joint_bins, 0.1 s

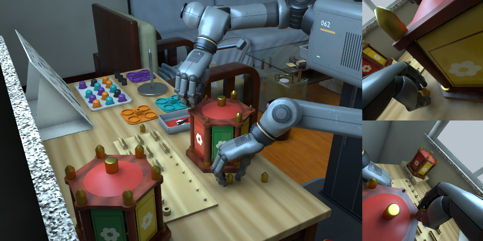R joints 70 50 -48 89 -116 70 -154, 637 -45 178, 8 0 -100, 92 39 7, 6, tips 17 36 123, 24 58 124, 6 60 125, -13 53 121. L joints 46 55 -55 108 44 -54 38, 626 115 23, 6 -3 -100, -89 45 -7, 23, tips 17 -27 124, 25 -66 125, 6 -67 125, -14 -67 121. Torso joints 499. Base. Camera 1121 754 627, -42 -77 -48, -87 50 -3

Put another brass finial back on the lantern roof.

127 128 127 128 127 127 128 0 128 128 128 128 128 128 128 128 128 128 128 128 128 128 128 128 128 128 128 34 128 127 128 128 130 128 128 129 128 128 128 128 128 128 128 128
